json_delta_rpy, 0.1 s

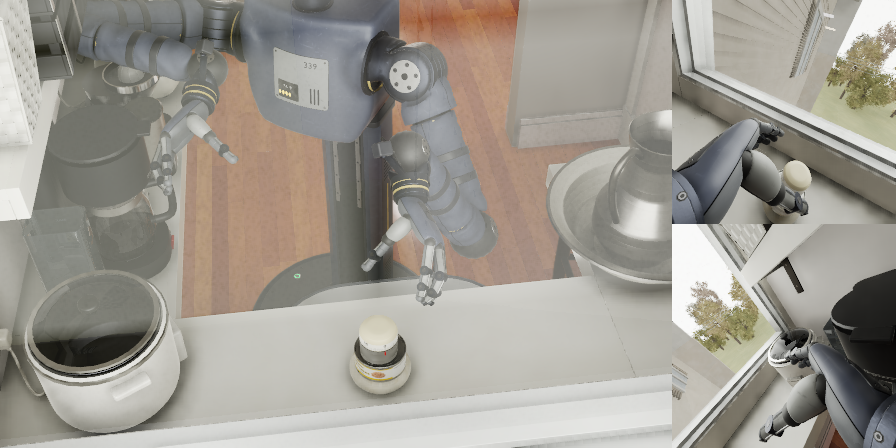R 498 18 279, 52 78 -35, 83 -56 1, 96, tips 15 -12 123, 21 106 124, 4 106 125, -13 107 122, -28 104 102. L 514 385 189, 78 -18 -60, -27 -96 -7, 96, tips 15 10 123, 21 -104 125, 3 -104 125, -13 -105 122, -27 -100 105. Camera 1391 781 1253, -62 -35 -70, -45 89 -5

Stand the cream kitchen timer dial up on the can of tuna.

{"left": {"position": {"x": -3.7, "y": 0.0, "z": 7.0}, "rotation": {"roll": -0.2, "pitch": -0.7, "yaw": -0.7}}}
